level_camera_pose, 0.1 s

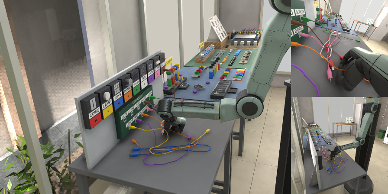R 72 697 1243, -23 94 25, 73 0 68, 0, tips 23 46 129, 26 63 131, 8 52 78, -14 50 70. Base. Camera 1550, -3 36 93, 100 8 0
R518674561477594525573500568000t500500500i500500500m500500500r500500500 B500500500

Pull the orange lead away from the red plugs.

Rt500508496i501492496m500501499r500501498
